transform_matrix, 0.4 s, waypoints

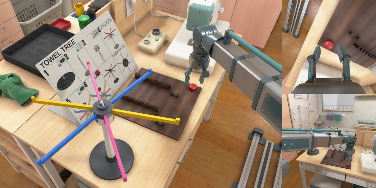R 535 -436 66, 0 1 -100, 81 59 1, 52. Camera 360 331 808, 33 -58 -74, -87 -50 0
matrix: -0.593 0.805 0.001 0.535 0.805 0.593 0.009 -0.436 0.006 0.006 -1.000 0.066; gripper: 0.052

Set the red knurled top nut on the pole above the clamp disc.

matrix: -0.596 0.803 0.002 0.534 0.803 0.596 -0.002 -0.437 -0.003 0.000 -1.000 0.027
